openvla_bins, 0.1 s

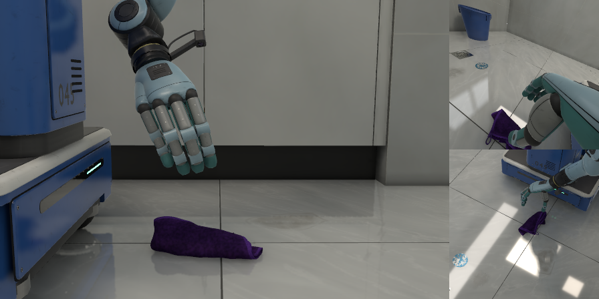R -40 8 758, 31 94 16, 20 10 -98, 85, tips 18 4 148, 25 107 149, 5 107 148, -15 107 145, -33 108 129. Camera 282, 0 -99 -15

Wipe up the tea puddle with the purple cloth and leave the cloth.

done
